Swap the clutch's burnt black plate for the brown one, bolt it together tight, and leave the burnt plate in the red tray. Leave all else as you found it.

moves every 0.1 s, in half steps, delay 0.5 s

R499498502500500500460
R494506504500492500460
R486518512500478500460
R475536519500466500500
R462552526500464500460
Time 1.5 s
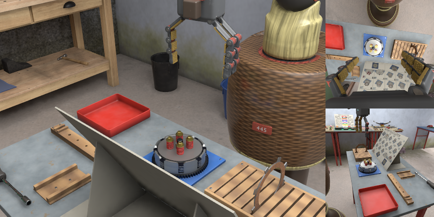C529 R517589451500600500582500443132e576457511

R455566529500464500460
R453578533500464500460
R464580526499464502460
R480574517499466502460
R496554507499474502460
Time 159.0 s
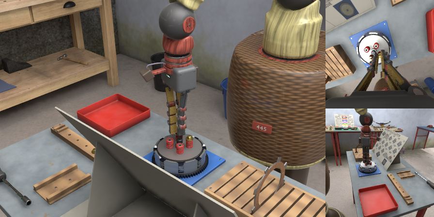C529 R505633459500600500457500590009e550475494

R499484502500608500500
R499486502500620500500
R499494502500622500500
R499496502499622502500
R499498502501622503500
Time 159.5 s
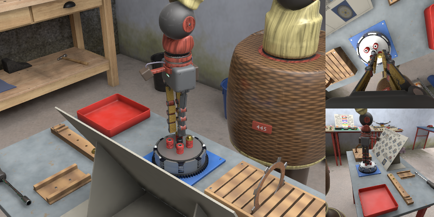C529 R505632459500600500468500595016e550475495

R501498503500622500500
R502496501500622500500
R501496503500622500500
R501496503500620500500
R501498503500620500500
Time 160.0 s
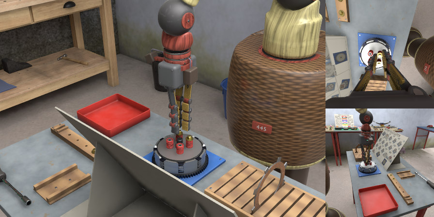C529 R505631459500600500568500573016e551474496

R501498503500622500500
R501498503500622500500
R501496503500622500500
R502496501502622501500
R502496501502622501500
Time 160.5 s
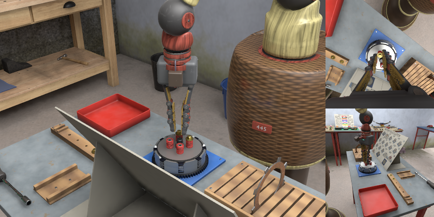C529 R505631460500600500596500473016e551474496

R502498501500622500500
R501498503499622502500
R503498503499622502500
R504496501500620500500
R502496501500620500500
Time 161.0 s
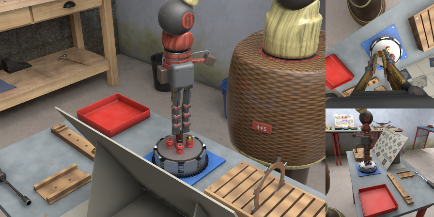C529 R505631460500600500520500402016e551474496

R500502500500622500500
R502512501500622500500
R502514501500596500500
R502506501499550502500
hold
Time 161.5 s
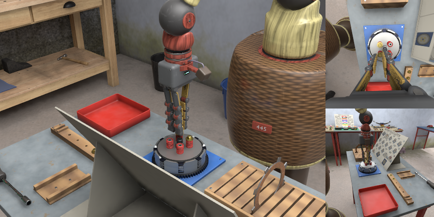C529 R505631460500600500423500436016e551474496

R501502503500500500500
hold
hold
R501500503500498500492
R501500503500498500492
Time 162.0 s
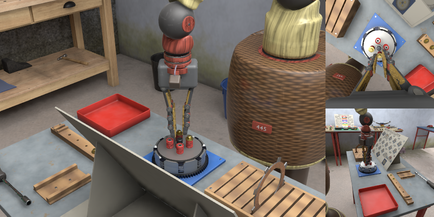C529 R505632459500600500400500508016e550475495

R501500503500498500492
hold
hold
R503500503500500500489
hold
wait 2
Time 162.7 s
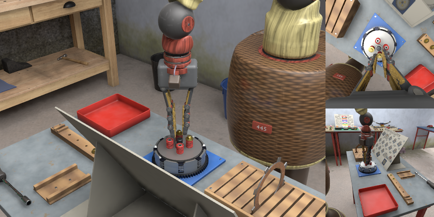C529 R505633459500600500400500508016e550475495

hold
hold
hold
R501500503500472500500
R501498503500424500500
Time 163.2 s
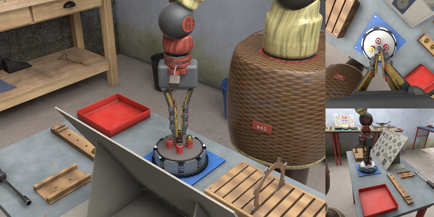C529 R505633459500600500400500508008e550475495

R501498503500388500500
R501498504500376500500
R501500504500376500500
R501498504500376500500
R499498502500376500500
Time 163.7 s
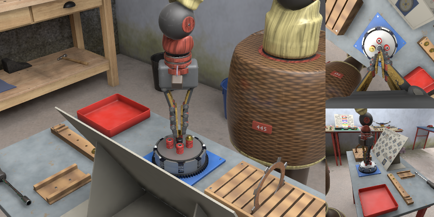C529 R505633459500600500400500495006e550475495

R499498502501376498500
R499498502501374498500
R499498502500374500500
R499498502500376500500
R499498502500376500500
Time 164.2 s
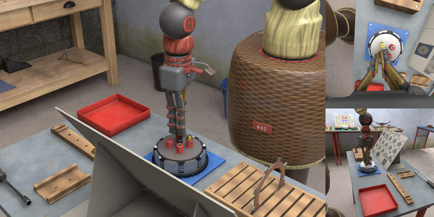C529 R505633460499600500459500409006e550475495

R499498502500376500500
R499498502500376500500
R500498500500376500500
R502498501500374500500
R502498501500374500500
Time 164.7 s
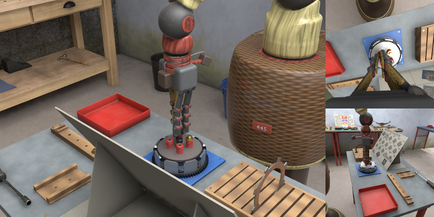C529 R505633460500600500564500423006e550475495

R502498501501376498500
R502498501501376498500
R502498501500376500500
R502498501500374500500
R501498503500374500500
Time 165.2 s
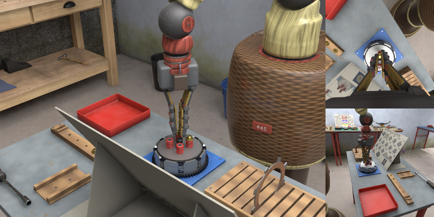C529 R505633459499600500597501524006e550475495

R501498503500402500500
R501498503500450500500
hold
hold
hold
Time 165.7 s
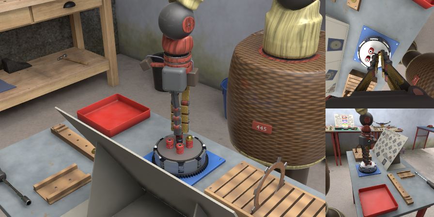C529 R505633459500600500520500598006e550475494

R501500503500500500510
hold
hold
hold
hold
hold
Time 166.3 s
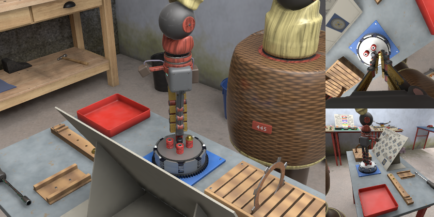C529 R505633459500600500487500599006e550475494

R501496503500526500500
R501486503500572500500
R501484504500608500500
R499486502499620502500
R499494502500622500500
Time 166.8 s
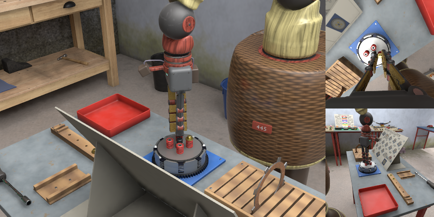C529 R505632459500600500487500599016e550475494

R500496500500622500500
R499498502500622500500
R501496503502622501500
R501496503502622501500
R501496503500622500500
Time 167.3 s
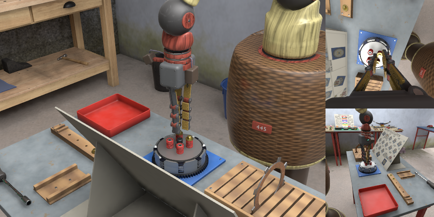C529 R505630459500600500559500581016e551474496

R501498503499622502500
R501498503500622500500
R502498501500620500500
R502496501500620500500
R503496503502622501500
